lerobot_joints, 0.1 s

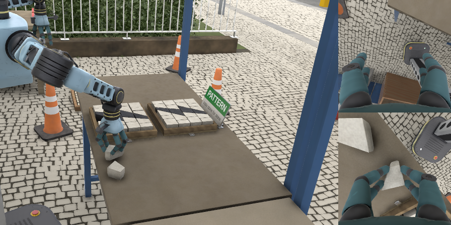R joints 47 106 -81 128 -101 58 88, 279 -422 890, 0 0 -100, -46 89 0, 19, tips 19 -17 130, 19 18 130, -19 29 131, -19 -31 131. L joints 107 95 -93 121 -84 103 -63, 353 403 1090, 0 0 -100, 0 -100 0, 112, tips 19 66 131, 19 -66 131, -19 -66 131, -19 66 131. Torso joints 752. Base. Camera -347 -1484 1646, 58 69 -44, 78 -62 7
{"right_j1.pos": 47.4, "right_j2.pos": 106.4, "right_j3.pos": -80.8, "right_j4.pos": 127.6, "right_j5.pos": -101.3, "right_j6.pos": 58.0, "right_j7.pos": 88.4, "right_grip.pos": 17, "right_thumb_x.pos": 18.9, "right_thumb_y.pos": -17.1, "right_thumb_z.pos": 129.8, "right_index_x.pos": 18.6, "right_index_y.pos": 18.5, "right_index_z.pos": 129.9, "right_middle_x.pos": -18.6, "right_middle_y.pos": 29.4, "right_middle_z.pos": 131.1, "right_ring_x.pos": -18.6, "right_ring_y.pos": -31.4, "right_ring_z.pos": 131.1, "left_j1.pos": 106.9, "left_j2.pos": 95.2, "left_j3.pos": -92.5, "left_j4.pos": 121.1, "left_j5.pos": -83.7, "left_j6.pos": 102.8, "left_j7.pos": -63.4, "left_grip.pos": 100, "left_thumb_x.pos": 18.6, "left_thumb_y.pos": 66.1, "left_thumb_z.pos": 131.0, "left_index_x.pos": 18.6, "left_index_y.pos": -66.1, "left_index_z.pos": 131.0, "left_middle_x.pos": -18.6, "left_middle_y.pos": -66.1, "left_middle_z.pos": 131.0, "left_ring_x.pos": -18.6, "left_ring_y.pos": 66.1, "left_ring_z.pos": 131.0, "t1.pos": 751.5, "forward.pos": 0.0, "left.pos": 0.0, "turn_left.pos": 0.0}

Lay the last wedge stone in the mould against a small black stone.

{"right_j1.pos": 50.1, "right_j2.pos": 107.7, "right_j3.pos": -75.6, "right_j4.pos": 132.3, "right_j5.pos": -97.9, "right_j6.pos": 64.3, "right_j7.pos": 89.2, "right_grip.pos": 4, "right_thumb_x.pos": 18.9, "right_thumb_y.pos": -8.3, "right_thumb_z.pos": 127.3, "right_index_x.pos": 18.6, "right_index_y.pos": 2.5, "right_index_z.pos": 123.9, "right_middle_x.pos": -18.6, "right_middle_y.pos": 5.4, "right_middle_z.pos": 124.1, "right_ring_x.pos": -18.6, "right_ring_y.pos": -8.6, "right_ring_z.pos": 125.1, "left_j1.pos": 106.9, "left_j2.pos": 95.3, "left_j3.pos": -92.6, "left_j4.pos": 121.1, "left_j5.pos": -83.8, "left_j6.pos": 102.8, "left_j7.pos": -63.5, "left_grip.pos": 100, "left_thumb_x.pos": 18.6, "left_thumb_y.pos": 66.1, "left_thumb_z.pos": 131.0, "left_index_x.pos": 18.6, "left_index_y.pos": -66.1, "left_index_z.pos": 131.0, "left_middle_x.pos": -18.6, "left_middle_y.pos": -66.1, "left_middle_z.pos": 131.0, "left_ring_x.pos": -18.6, "left_ring_y.pos": 66.1, "left_ring_z.pos": 131.0, "t1.pos": 751.6, "forward.pos": 0.1, "left.pos": 0.0, "turn_left.pos": 0.0}
